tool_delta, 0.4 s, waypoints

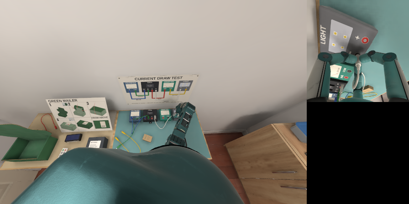R 209 798 417, -13 99 -4, -10 -6 -99, 7, tips 0 -11 136, 11 6 137, -10 5 136. Base. Head 31 54. Camera 848, 0 81 58, 100 0 0

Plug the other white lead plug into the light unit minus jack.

R499503516498499500501t500517487i475486476m522487478 B500500500 E500500
